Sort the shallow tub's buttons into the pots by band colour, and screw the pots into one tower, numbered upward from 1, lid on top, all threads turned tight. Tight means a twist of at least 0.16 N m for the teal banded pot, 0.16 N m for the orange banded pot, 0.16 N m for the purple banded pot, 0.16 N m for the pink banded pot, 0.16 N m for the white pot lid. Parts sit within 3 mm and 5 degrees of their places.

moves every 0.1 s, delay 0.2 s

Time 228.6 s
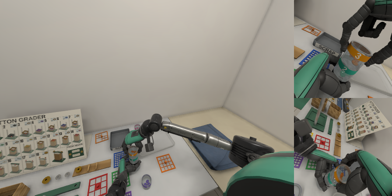C529 R485621330500600500401500511040t511518624i524573626m506573626r489543556l478542551e587579300 L488643330569541559565500424024t515476623i524438624m507434624r489456556l478458551e420608218

Rt499499500m500501500 Lt501470490
Rt500498500i500502500m500502500
Rt501498500i500502500m500503500
Rt502495500i500507500m500506500r500499502l500499501
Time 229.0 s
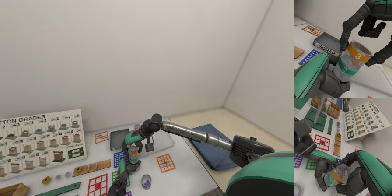C529 R485621330500600500401500512043t509516624i525574626m506574626r489543556l478542551e587579300 L488644330569541560566500425024t516476623i524438624m507433624r489456556l478458551e420608218

Rt504494500i499507500m500507500r500499504
Rt504497501l501498505
Rr500499506l501499503
R500499500t502501500l501499506
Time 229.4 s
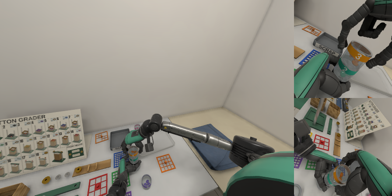C529 R485621330500600500401500512055t512511624i524581626m506581626r490542558l478541552e587579300 L488644330568541560566500425024t516476623i524438624m507433624r489456556l478458551e421608218

R500495500r500500504
R500489501r500500502l501499504
R500483501t501500500r500500502l500500502
R501479501
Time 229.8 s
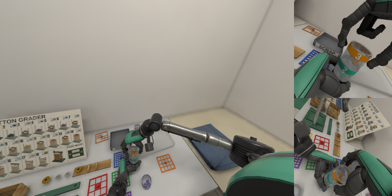C529 R485620329500600500401500512056t514511624i524582626m506582626r490541564l479539558e587579300 L488644330568541560566500425024t516476623i524438624m507433624r489456556l478458551e421608218

R504483502r500500501l500500501
R508490506r500499501
R517494514
R528495523
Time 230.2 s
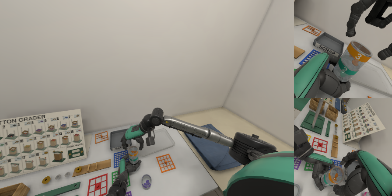C529 R486613330500600500401500512056t515511624i524582626m506582626r490541565l478539560e588577301 L488644330568541560566500425024t516476623i524438624m507433624r489456556l478458551e421608218

R540499532
R548502537
R552504541
R553505542
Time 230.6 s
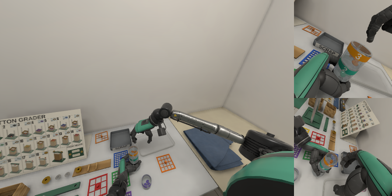C529 R499611340500600500401500512056t515511624i524582626m506582626r490540566l478539560e594572299 L488644330568541560566500425024t516476623i524438624m507433624r489456556l478458551e421608218

R553507542
R553507542
R550507540 Lt502470490
R546506537
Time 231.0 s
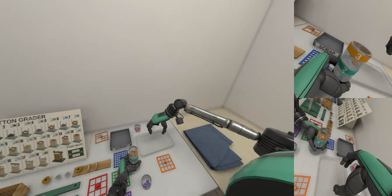C529 R521613357499600500401499512056t515511624i524582626m506582626r490540566l478539560e601566296 L488644330568541560566500425024t516476623i524438624m507433624r489456556l478458551e421608218

R536505528
R526503520500500499500
R514501511
R505500505
